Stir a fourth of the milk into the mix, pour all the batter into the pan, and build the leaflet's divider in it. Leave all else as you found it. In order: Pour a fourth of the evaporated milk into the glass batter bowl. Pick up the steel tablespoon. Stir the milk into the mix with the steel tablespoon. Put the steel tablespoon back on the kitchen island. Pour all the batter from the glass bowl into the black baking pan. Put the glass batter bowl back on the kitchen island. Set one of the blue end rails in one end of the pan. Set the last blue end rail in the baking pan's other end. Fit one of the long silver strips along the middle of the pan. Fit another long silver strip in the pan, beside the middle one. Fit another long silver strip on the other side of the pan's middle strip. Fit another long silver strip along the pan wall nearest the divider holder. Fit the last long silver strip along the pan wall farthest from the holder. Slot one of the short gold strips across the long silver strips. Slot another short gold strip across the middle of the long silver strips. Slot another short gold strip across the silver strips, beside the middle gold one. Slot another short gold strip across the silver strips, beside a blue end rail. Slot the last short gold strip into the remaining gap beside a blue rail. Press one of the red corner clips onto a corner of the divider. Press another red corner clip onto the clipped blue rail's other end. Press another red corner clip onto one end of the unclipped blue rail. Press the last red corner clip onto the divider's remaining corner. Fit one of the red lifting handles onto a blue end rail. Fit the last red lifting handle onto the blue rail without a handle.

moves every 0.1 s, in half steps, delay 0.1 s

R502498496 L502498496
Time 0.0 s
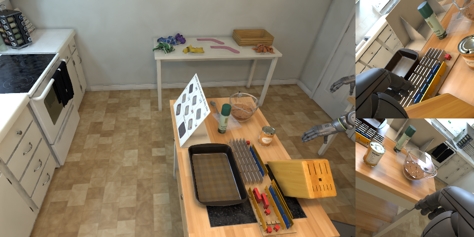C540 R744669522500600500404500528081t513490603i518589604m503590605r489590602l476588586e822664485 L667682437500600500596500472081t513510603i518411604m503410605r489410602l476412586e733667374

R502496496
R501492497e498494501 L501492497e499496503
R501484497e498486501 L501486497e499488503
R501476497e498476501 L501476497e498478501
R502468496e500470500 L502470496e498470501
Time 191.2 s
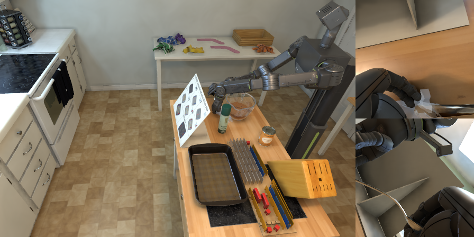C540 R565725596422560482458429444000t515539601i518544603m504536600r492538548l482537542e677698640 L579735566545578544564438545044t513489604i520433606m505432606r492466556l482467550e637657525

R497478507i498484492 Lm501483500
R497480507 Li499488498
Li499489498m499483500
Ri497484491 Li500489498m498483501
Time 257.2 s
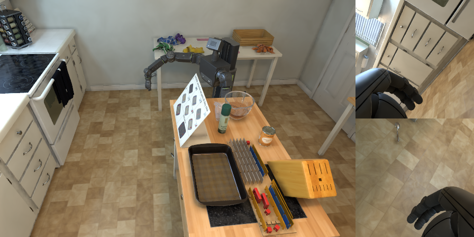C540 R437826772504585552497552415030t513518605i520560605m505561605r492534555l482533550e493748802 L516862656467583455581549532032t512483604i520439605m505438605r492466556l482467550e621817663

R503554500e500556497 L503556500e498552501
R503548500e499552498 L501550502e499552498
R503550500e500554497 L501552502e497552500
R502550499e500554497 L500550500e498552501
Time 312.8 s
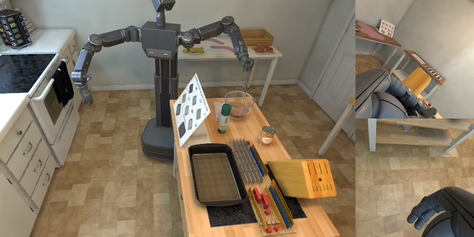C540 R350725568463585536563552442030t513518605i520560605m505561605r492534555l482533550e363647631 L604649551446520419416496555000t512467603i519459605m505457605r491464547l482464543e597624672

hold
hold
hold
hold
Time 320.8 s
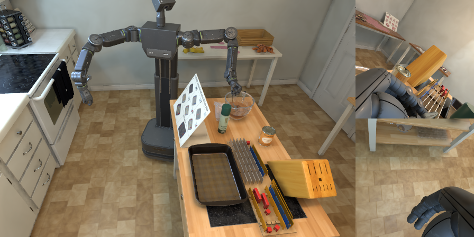C540 R350725568463585536563552442030t513518605i520560605m505561605r492534555l482533550e363647631 L597696556446520418416497554000t511468604i519461603m505458603r491464547l482464543e601638659

Lt508464477m499513492
hold
hold
hold
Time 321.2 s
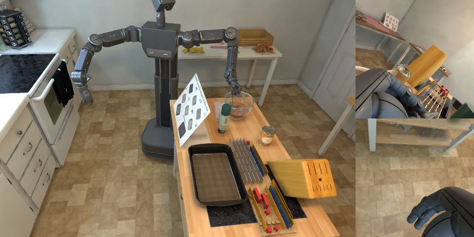C540 R350725568463585536563552442030t513518605i520560605m505561605r492534555l482533550e363647631 L597696556446520418416497554000t511468604i519461604m505458604r491464547l482464543e601638659

hold
hold
hold
hold
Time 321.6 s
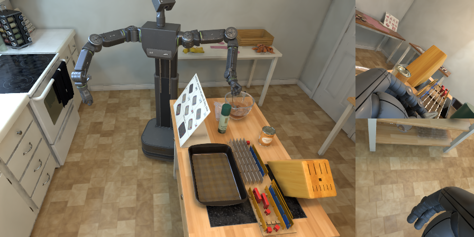C540 R350725568463585536563552442030t513518605i520560605m505561605r492534555l482533550e363647631 L597696556446520418416497554000t511468604i519461604m504458604r491464547l482464543e601638659

hold
hold
hold
hold
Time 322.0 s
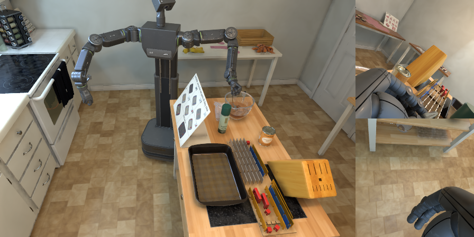C540 R350725568463585536563552442030t513518605i520560605m505561605r492534555l482533550e363647631 L597696556446520418416497554000t511468604i519461604m504458604r491464547l482464543e601638659

hold
hold
hold
hold
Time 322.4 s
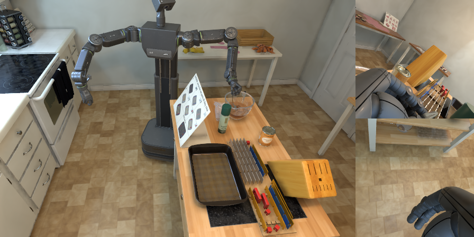C540 R350725568463585536563552442030t513518605i520560605m505561605r492534555l482533550e363647631 L597696556446520418416497554000t511468604i519461604m504458604r491464547l482464543e601638659

L495496481
L495494462t509463477i494519488m500513493
L507496448
L524496446
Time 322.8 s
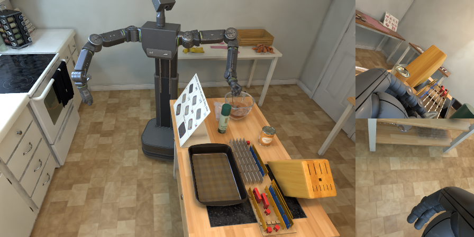C540 R350725568463585536563552442030t513518605i520560605m505561605r492534555l482533550e363647631 L596696553446520418416497555000t511468604i519461604m504458603r491464547l482464543e601639657

L542498458
L556498474m500511494
L561498496
L562498515
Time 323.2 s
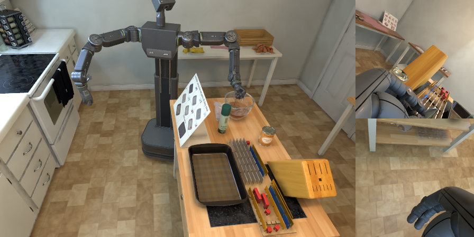C540 R350725568463585536563552442030t513518605i520560605m505561605r492534555l482533550e363647631 L602696545446520419416497555000t513468604i520459605m504460603r491464547l482464543e601642652

L554498534i493522486m499509495
L546496547
L527496559
L509498565500500500500
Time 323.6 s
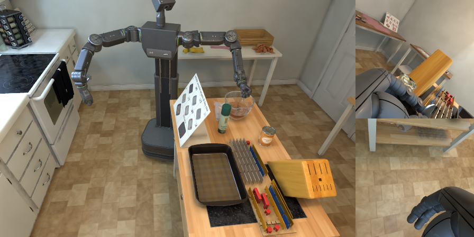C540 R350725568463585536563552442030t513518605i520560605m505561605r492534555l482533550e363647631 L612695549446520418416497555000t515468604i520458605m506460603r491464547l482464543e601641653

L488498565
L470498559t504464476m498510493e497480543
L454498547e497488538
L441498531
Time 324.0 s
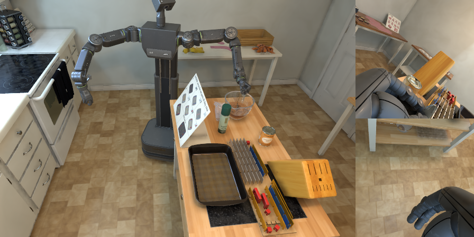C540 R350725568463585536563552442030t513518605i520560605m505561605r492534555l482533550e363647631 L612695559446520418416496554000t514468604i520459605m506459604r491464547l482464543e601637659

L436498512
L436500493t506466478m500514492
L442498471
L452498456
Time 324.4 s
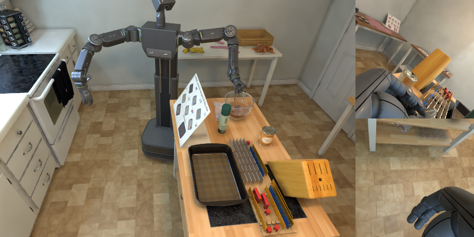C540 R350725568463585536563552442030t513518605i520560605m505561605r492534555l482533550e363647631 L602695562446520418416497554000t512466603i520459605m504456605r491464547l482464543e601636663

L471498444
L489498439
L511498441
L528498447
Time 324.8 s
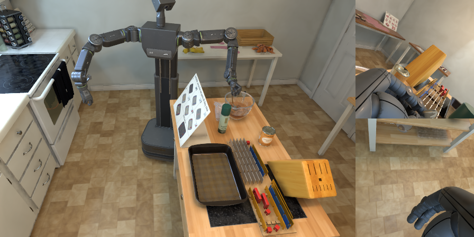C540 R350725568463585536563552442030t513518605i520560605m505561605r492534555l482533550e363647631 L596696553446520418416497555000t511466603i520459605m504457605r491464547l482464543e601639657

L544498459
L556498474
L561498496
L563498513i493523485m500511493
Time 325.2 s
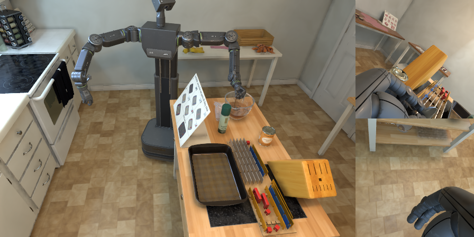C540 R350725568463585536563552442030t513518605i520560605m505561605r492534555l482533550e363647631 L602696545446520419417496555000t513467603i520458605m504459604r491464547l482464543e601642652

L554498534
L545498549
L527498559
L509496565
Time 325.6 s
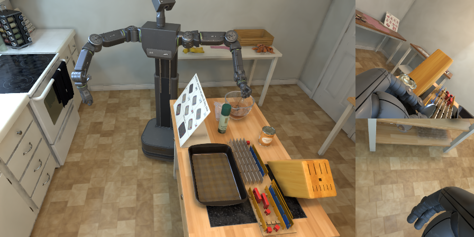C540 R350725568463585536563552442030t513518605i520560605m505561605r492534555l482533550e363647631 L612696549446520418416496555000t514467603i520457605m505459604r491464547l482464543e601641653

L488498565
L470498559e497480543
L454498547e497490538
L443498531t504466479m498513492
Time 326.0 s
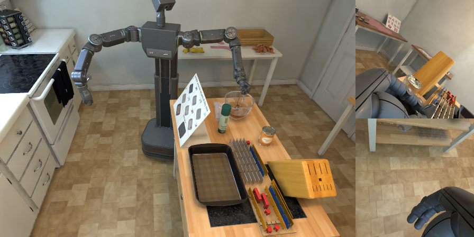C540 R350725568463585536563552442030t513518605i520560605m505561605r492534555l482533550e363647631 L612695559446520418416496554000t514467603i520458605m505458605r491464547l482464543e601637660

L437498510
L434498492m498515490
L441498473
L452498456
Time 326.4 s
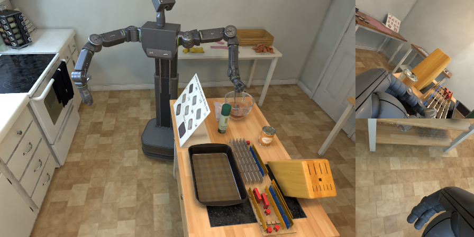C540 R350725568463585536563552442030t513518605i520560605m505561605r492534555l482533550e363647631 L602695562446520418416496554000t512466603i520459604m506457606r491464547l482464543e601637663

L471498444
L489498439
L511498441
L528498447
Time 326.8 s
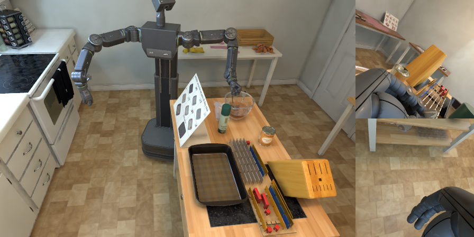C540 R350725568463585536563552442030t513518605i520560605m505561605r492534555l482533550e363647631 L596696553446520418416496555000t511466603i519459604m505457605r491464547l482464543e601640658

L544498459
L555498475
L561498496t507465478m499513492
L563498513
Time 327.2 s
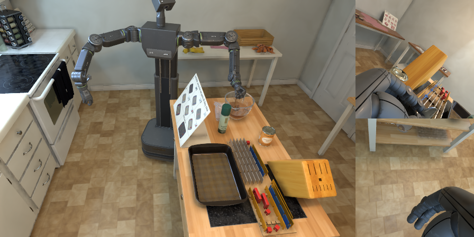C540 R350725568463585536563552442030t513518605i520560605m505561605r492534555l482533550e363647631 L602695545446520419417496555000t513467604i520458605m505459604r491464547l482464543e601643652

L555498532t505465478m499511493
L544498546
L527498559i493524485m499510494
L508498566
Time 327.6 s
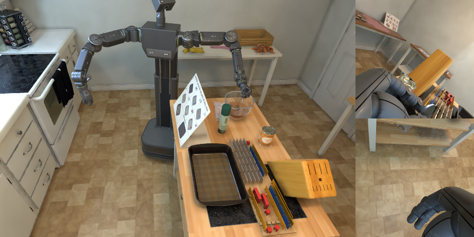C540 R350725568463585536563552442030t513518605i520560605m505561605r492534555l482533550e363647631 L612696549446520418416496555000t514467604i520458605m505460604r491464547l482464543e601642653

L488498565
L470498559m498511493e497480547
L454498547m498512492
L443498531
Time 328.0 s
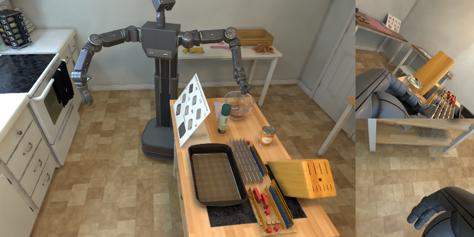C540 R350725568463585536563552442030t513518605i520560605m505561605r492534555l482533550e363647631 L612696559446520418416496554000t513467604i520458605m506458605r491464547l482464543e601638660

L437498510
L434498492
L441498473i493521486m499515490
L453498462
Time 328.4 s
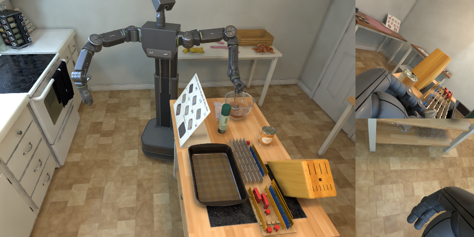C540 R350725568463585536563552442030t513518605i520560605m505561605r492534555l482533550e363647631 L602695562446520418416497554000t511467603i519460604m504457605r491464547l482464543e601637664

L471498468
hold
hold
hold
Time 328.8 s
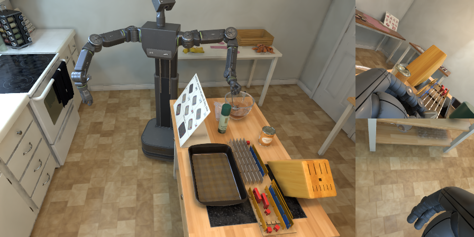C540 R350725568463585536563552442030t513518605i520560605m505561605r492534555l482533550e363647631 L596696556446520418416496554000t511467603i520460604m506457605r491464547l482464543e601639660

hold
hold
hold
hold
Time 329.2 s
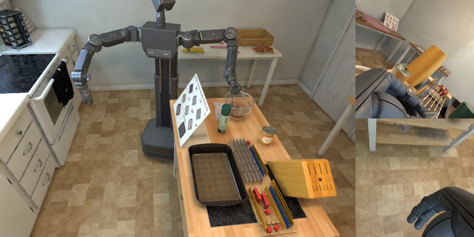C540 R350725568463585536563552442030t513518605i520560605m505561605r492534555l482533550e363647631 L596695556446520418416496554000t511467603i520460604m506457605r491464547l482464543e601639660

Lt509466478m498516489
hold
hold
hold
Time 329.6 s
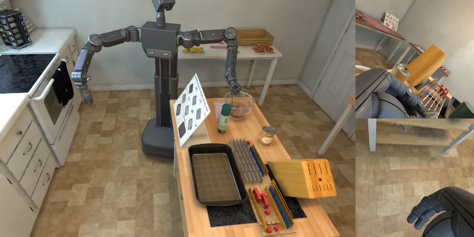C540 R350725568463585536563552442030t513518605i520560605m505561605r492534555l482533550e363647631 L596695556446520418416496555000t511467603i520460604m505457605r491464547l482464543e601639660

hold
hold
hold
hold
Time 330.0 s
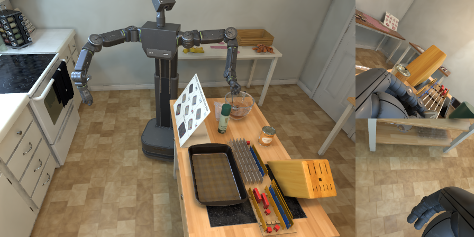C540 R350725568463585536563552442030t513518605i520560605m505561605r492534555l482533550e363647631 L596695556446520418416497555000t511467603i520460604m505457605r491464547l482464543e601639660

hold
hold
hold
hold
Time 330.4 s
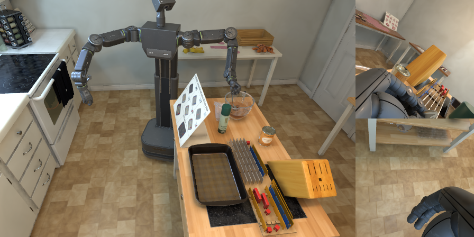C540 R350725568463585536563552442030t513518605i520560605m505561605r492534555l482533550e363647631 L596695556446520418416497555000t511467603i520460604m505457605r491464547l482464543e601639660

hold
hold
L497496479
L497494456
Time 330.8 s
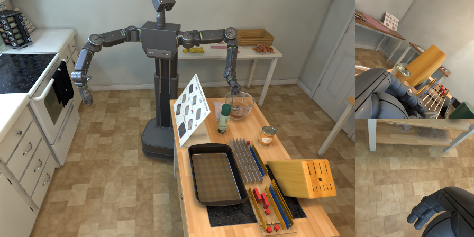C540 R350725568463585536563552442030t513518605i520560605m505561605r492534555l482533550e363647631 L596695556446520418416497555000t511467603i520460604m505457605r491464547l482464543e601639660

L509494440
L526496439t509465477i493521486m499515490
L547498451
L560498467m499514492
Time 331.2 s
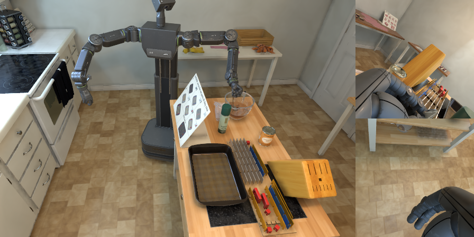C540 R350725568463585536563552442030t513518605i520560605m505561605r492534555l482533550e363647631 L597695547446520419416496555000t512467604i520459604m505458604r491464547l482464543e602642654

L570498489m499512493
L574498510
L568498535
L555498555500498500500i493524485m499510494
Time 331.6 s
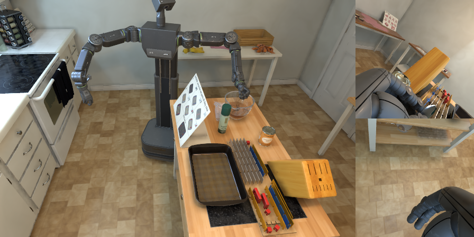C540 R350725568463585536563552442030t513518605i520560605m505561605r492534555l482533550e363647631 L608695544446520419417496555000t515468604i520458605m505460603r491464547l482464543e601644651

L536498572
L512498580e499476551
L485496580t504465478i493525484e497476557
L464496574e496478556
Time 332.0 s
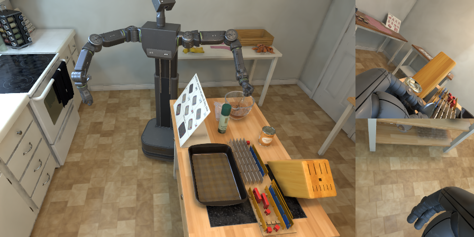C540 R350725568463585536563552442030t513518605i520560605m505561605r492534555l482533550e363647631 L616695554446520418416496554000t515467604i520458605m504460604r491464547l482464543e601640657

L442498556e495482546
L427498537
L420500512m500514491
L419498490
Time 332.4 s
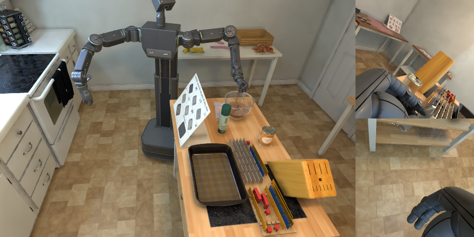C540 R350725568463585536563552442030t513518605i520560605m505561605r492534555l482533550e363647631 L608695564447520418416496554000t513467603i519459605m504457605r491464547l482464543e601637666

L428498465
L441498447i494522486m500516490
L464500433
L485498425
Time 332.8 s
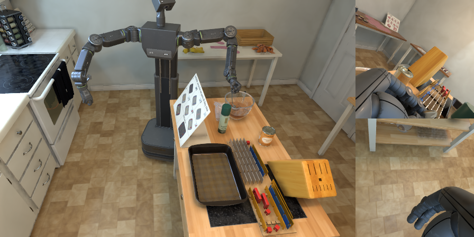C540 R350725568463585536563552442030t513518605i520560605m505561605r492534555l482533550e363647631 L596695560447520418416496554000t511467603i519460604m504456605r491464547l482464543e601638663

L513498426
L535498432
L555498449
L569498468i493523484m500513492
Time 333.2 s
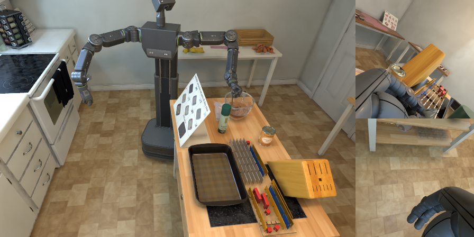C540 R350725568463585536563552442030t513518605i520560605m505561605r492534555l482533550e363647631 L596695547446520418416496555000t512467603i519459605m504458604r491464547l482464543e602642654

L577498494
L579498516i493524484m500510494
L569498540
L556498558
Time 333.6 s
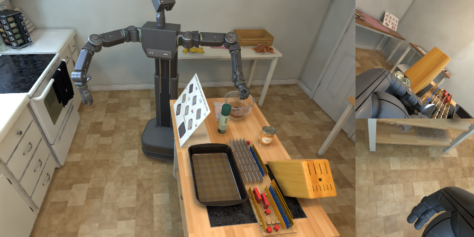C540 R350725568463585536563552442030t513518605i520560605m505561605r492534555l482533550e363647631 L608695543446520418416496555000t515467604i520457605m504460603r491464547l482464543e601644651

L535498573e500482545
L512496580t503465478
L486496580
L462498573
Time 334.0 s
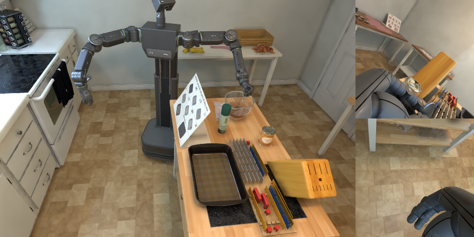C540 R350725568463585536563552442030t513518605i520560605m505561605r492534555l482533550e363647631 L616695554446520418416496554000t515467604i520458605m504460604r491464547l482464543e602641658

L442498556
L427500537m499512492
L420498512
L419498490t505466479m499515490
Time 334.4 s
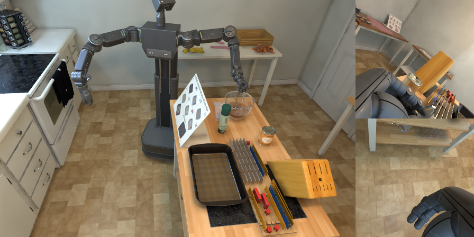C540 R350725568463585536563552442030t513518605i520560605m505561605r492534555l482533550e363647631 L608695564447520418416496554000t513467603i520459605m505457605r491464547l482464543e601638666

L429498466
L441498447
L464498433
L485498425t508466479i493521486
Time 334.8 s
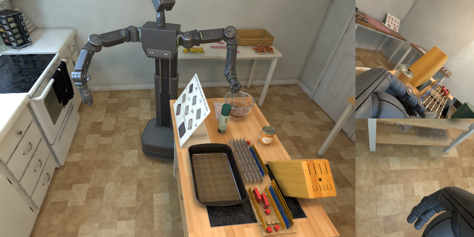C540 R350725568463585536563552442030t513518605i520560605m505561605r492534555l482533550e363647631 L596695560447520418416496554000t511467603i519460604m505456605r491464547l482464543e601639664

L513498426
L533498431
L555498449
L569498468m499513492
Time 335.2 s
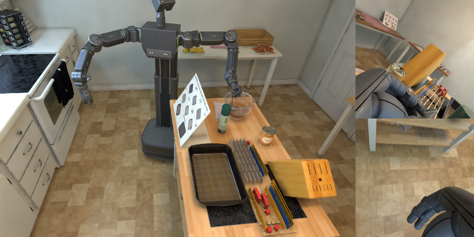C540 R350725568463585536563552442030t513518605i520560605m505561605r492534555l482533550e363647631 L596695547446520418416496554000t512467603i520459605m505458604r491464547l482464543e602643655

L577498494t506465478i493523485m499511494
L578498515
L569498540
L556498558
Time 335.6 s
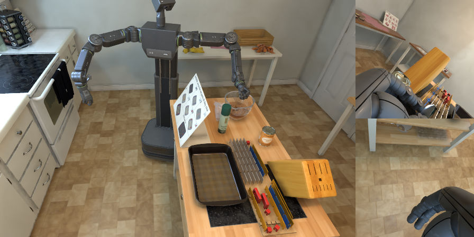C540 R350725568463585536563552442030t513518605i520560605m505561605r492534555l482533550e363647631 L608695543446520418416496555000t514468604i520458605m505460603r491464547l482464543e601644652

L535498573e501486543
L512498580
L485498578
L461498570t503465478i493524484
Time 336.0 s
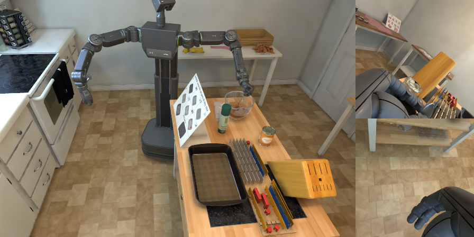C540 R350725568463585536563552442030t513518605i520560605m505561605r492534555l482533550e363647631 L616695554446520418416496554000t515468604i519458605m505460604r491464547l482464543e602642658

L441498550
L430498530
L426498506i493523485m498513491
L430498485
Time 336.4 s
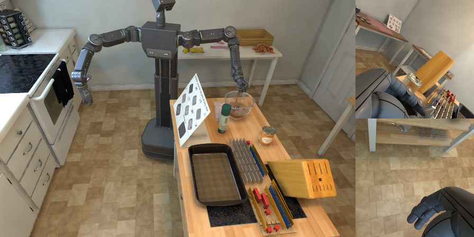C540 R350725568463585536563552442030t513518605i520560605m505561605r492534555l482533550e363647631 L608695563447520418416496554000t512467603i519459604m506457605r491464547l482464543e601639667

L442498464
L457498452500502500500
L478498444
L495498443
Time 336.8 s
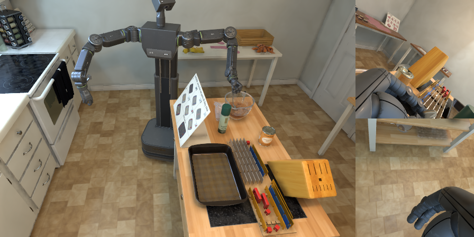C540 R350725568463585536563552442030t513518605i520560605m505561605r492534555l482533550e363647631 L598695558446520418416496554000t511467603i519460604m506457605r491464547l482464543e601640664

L514498450
L528498459
L540498473
L545498488
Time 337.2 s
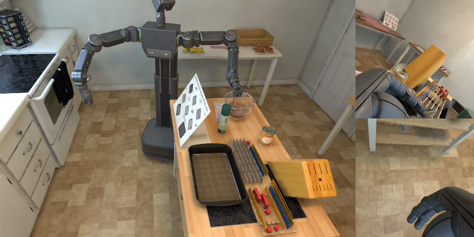C540 R350725568463585536563552442030t513518605i520560605m505561605r492534555l482533550e363647631 L599695549446520419416496555000t512467603i519459605m506458604r491464547l482464543e602643657

L546498502
L542498516
L533498527t506465478m498511494
L522496533
